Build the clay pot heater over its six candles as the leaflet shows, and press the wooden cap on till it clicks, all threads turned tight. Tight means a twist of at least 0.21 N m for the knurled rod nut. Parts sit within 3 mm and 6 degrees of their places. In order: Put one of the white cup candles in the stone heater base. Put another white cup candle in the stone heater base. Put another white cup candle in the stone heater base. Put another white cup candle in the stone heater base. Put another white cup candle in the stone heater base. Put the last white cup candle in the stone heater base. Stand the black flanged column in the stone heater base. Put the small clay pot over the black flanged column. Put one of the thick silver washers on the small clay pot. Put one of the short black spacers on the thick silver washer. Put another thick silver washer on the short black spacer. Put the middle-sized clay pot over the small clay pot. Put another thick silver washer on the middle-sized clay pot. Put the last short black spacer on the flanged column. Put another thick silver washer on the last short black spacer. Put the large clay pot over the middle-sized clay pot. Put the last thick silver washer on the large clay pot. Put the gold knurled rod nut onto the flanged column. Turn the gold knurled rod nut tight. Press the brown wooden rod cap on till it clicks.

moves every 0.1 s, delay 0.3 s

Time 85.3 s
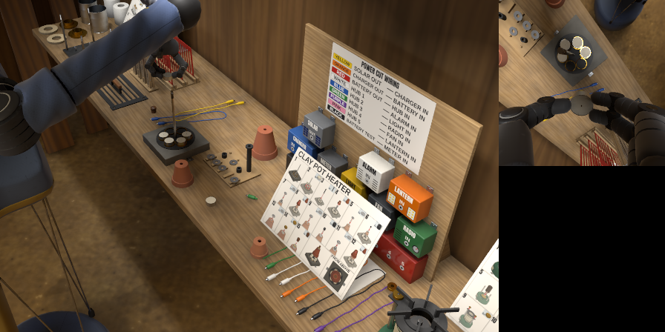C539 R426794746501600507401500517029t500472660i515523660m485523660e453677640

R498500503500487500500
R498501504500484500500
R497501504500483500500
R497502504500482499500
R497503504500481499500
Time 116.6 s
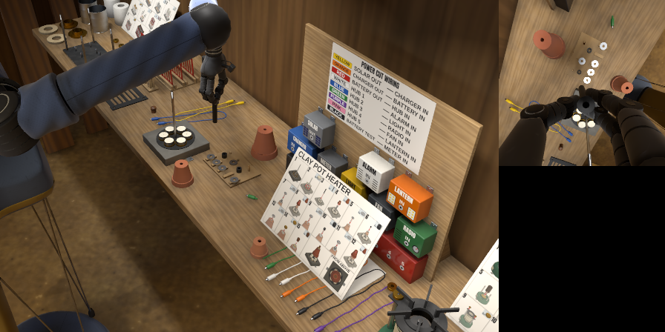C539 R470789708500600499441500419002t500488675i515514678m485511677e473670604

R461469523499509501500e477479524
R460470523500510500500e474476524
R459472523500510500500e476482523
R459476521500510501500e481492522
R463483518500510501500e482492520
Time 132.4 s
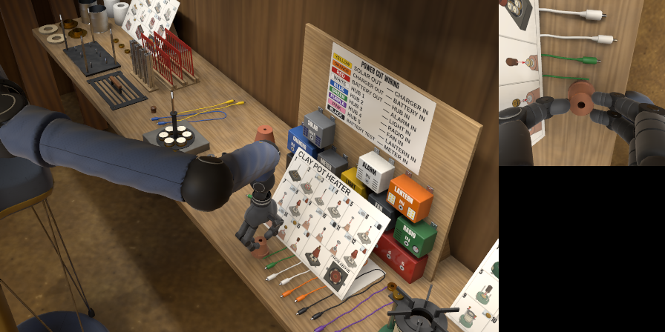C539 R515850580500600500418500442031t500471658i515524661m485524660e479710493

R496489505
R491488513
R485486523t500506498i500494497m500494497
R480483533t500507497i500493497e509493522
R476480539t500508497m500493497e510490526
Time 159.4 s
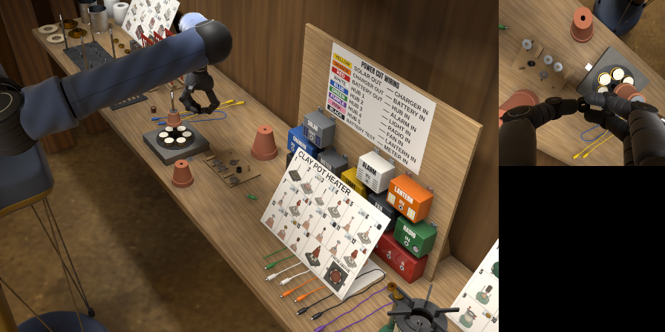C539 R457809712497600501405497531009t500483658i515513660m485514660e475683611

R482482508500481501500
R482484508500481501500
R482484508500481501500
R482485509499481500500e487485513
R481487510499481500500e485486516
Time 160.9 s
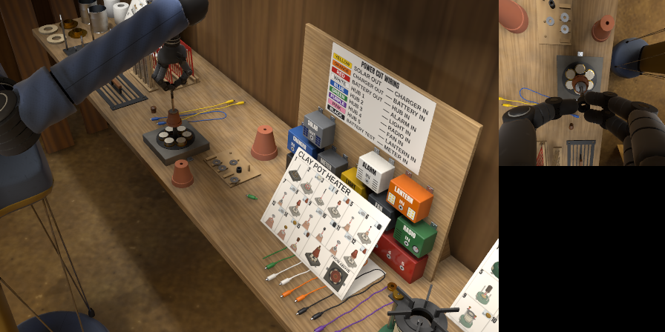C539 R433793725495600497417494444009t500483658i515513660m485514660e459667628

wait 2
R498501500
R499503500
R499504500
R499505500
R498506500
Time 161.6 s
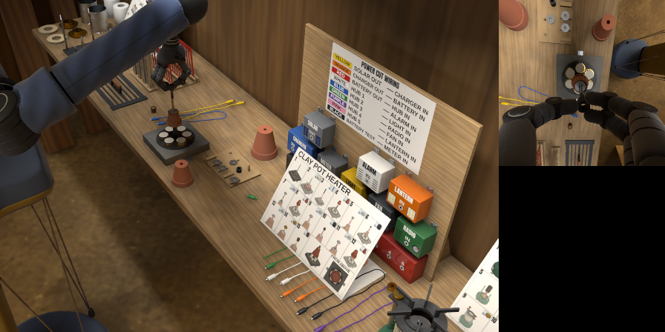C539 R432794725495600497418494444009t500483658i515513660m485514660e459668628

R498507500
R498510500
R498516500
R499525500
R499532501e503522507
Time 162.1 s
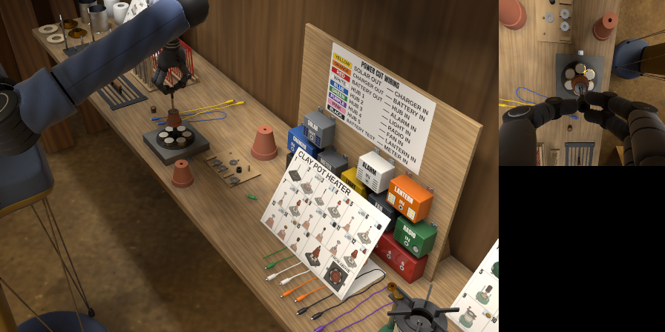C539 R432799725495600497418494444009t500483658i515513660m485514660e459670629

R498535501t500503499m500493496e502523508
R498534500e502523507
R498523500501499500500
R498510500
hold
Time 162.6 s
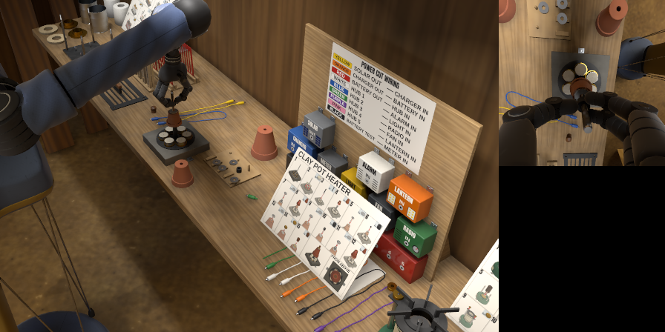C539 R433816725495600496418494444009t500483659i515513660m485514660e460681633

hold
hold
hold
hold
R499500500t500503499i500498499m500495497
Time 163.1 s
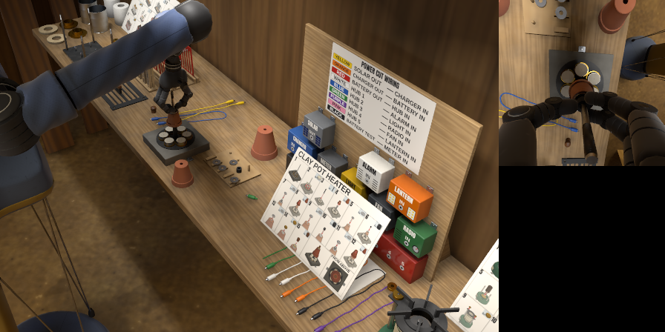C539 R432819725495600497418494443009t500483659i515513660m485514660e461683633

Rt500501500i500499500m500498499
Rt500499500i500501500m500501500
Rt500498500i500502500m500502500
Rt500496500i500504500m500503500
Rt500495500i500505500m500505500
Rt500492500i500512500m500511500
Rt500494500i500509500m500509500
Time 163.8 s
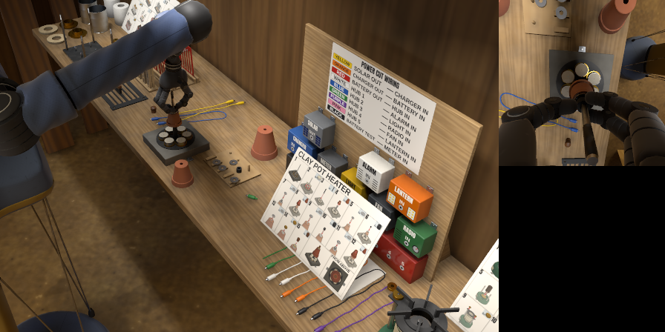C539 R433819725495600497418494443012t500481659i515515660m485516660e461683633

Rm500505500
hold
hold
hold
R498498500
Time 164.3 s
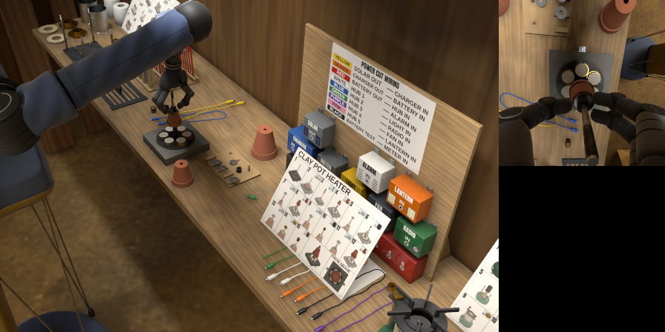C539 R433819725495600497418494443031t500473659i515526660m485526660e461683633

R498495500
R498491500
R498485500
R499481498
R504487489500497499500
R510498479500493499500
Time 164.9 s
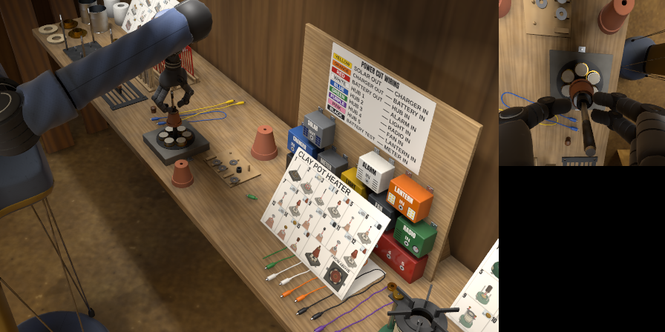C539 R432815725495600497418494443031t500473659i515526660m485526660e461681632

R518513474501491499500
R525524474501490499500e513507484
R528529475500490499500
R529529478500490498500
R529529478501491499500
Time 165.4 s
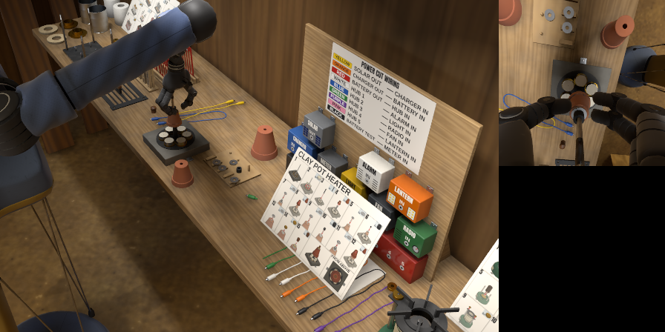C539 R440818714497600498426496433031t500473659i515526660m485526660e466679623

R529528479501492499500
R531528478501494499500
R531527479501495499500e515524481
R531526480501496499500e517529477
R529524483501497498500e514526480
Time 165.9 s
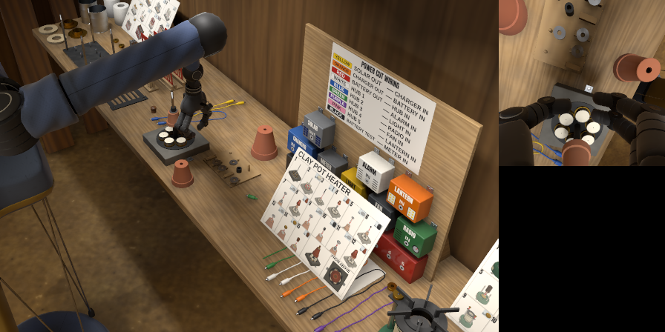C539 R457834702498600498437498422031t500473659i515526660m485526660e473686615

R524521486e509519487
R519515490e505513493
R512510494
R508506496
hold
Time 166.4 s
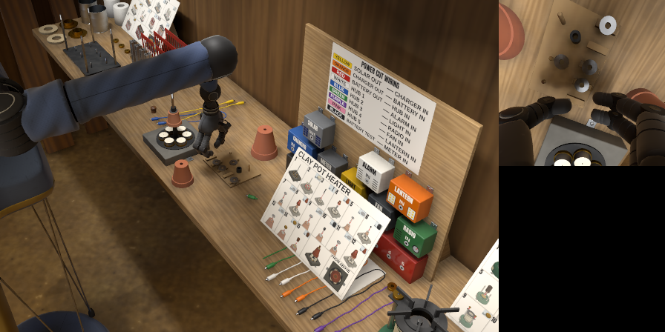C539 R472847694500600500441499419031t500473659i515526660m485526660e479697606

R500499499
hold
hold
R498507500
R498515500e503522499
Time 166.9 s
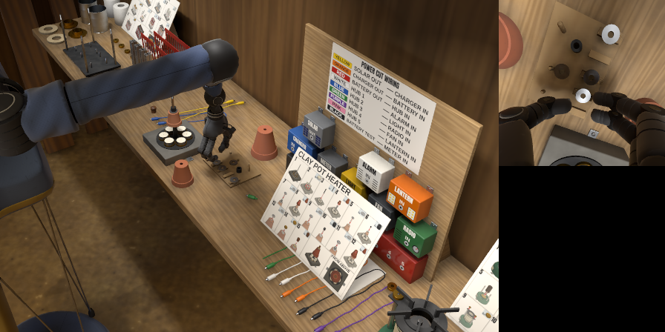C539 R475849692500600500441500419031t500473659i515526660m485526660e480698605

R498518500e505529495
R500516500e504525496
R499512500e501515501
R498507501
R497503501
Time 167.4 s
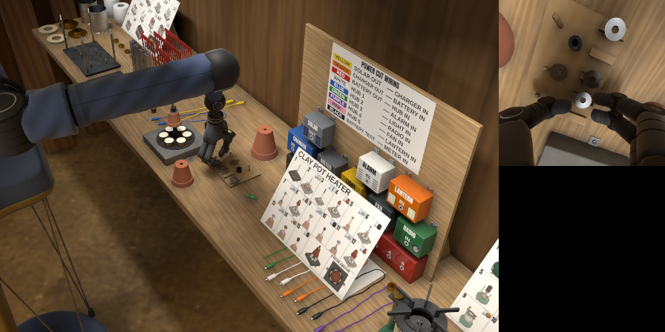C539 R475856692500600500441499419031t500473659i515526660m485526660e481707604

hold
hold
Rt500505500i500496500m500496500
Rt500506500i500495500
Ri500495500m500495500
R499499500t500503500i500495500m500496501
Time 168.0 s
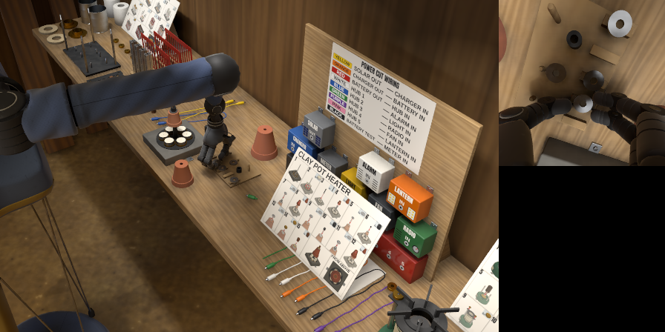C539 R474858692500600500441500419030t500473659i515526660m485525660e481709605

Rt500498500i500495500m500501500
Rt500499499i500499499m500499499
Rt500501498i500499498m500498499
Rt500502499i500500499
hold
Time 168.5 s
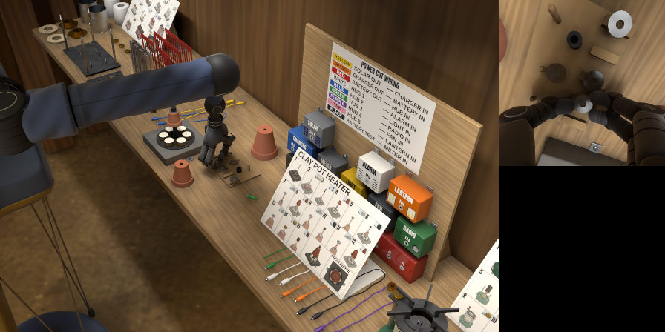C539 R475858692500600500441500419022t500477659i515520661m485521660e481709605

R499497500i500499500
R499494500
R498489500t500502500
R497485501i500498500
R492480505m500497499
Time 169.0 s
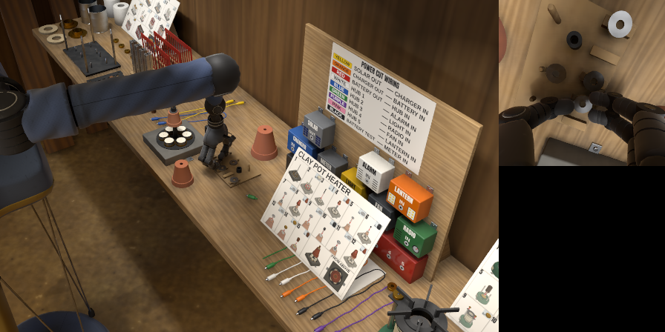C539 R475858692500600500441500419021t500477658i515520660m485521660e481708604

R486476509
R480468514t500503499
R475461517500500500500
R472458518500501500500e491477513
R472457518500502500500i500498499m500497499e490475513
